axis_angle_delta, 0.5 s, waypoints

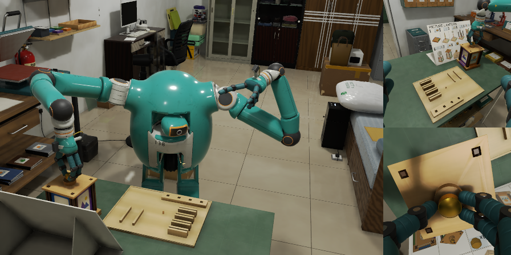R 494 -341 194, 1 0 -100, 60 80 1, 25, tips 0 -21 145, 12 22 146, -12 21 146. L 279 247 414, 59 -75 -29, -78 -62 2, 126, tips 0 75 145, 12 -74 147, -12 -74 147. Base. Camera 1618 30 873, -91 4 -40, 2 100 4

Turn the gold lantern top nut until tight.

right position: 0.4 -0.1 0.1; rotation: -0.02 0.00 1.00 61.3; gripper: 2.7; thumb: 0.0 -0.1 0.0; index: 0.0 0.0 0.0; middle: 0.0 0.0 0.0
left position: 0.0 0.0 0.0
base: 0.0 0.0 0.0
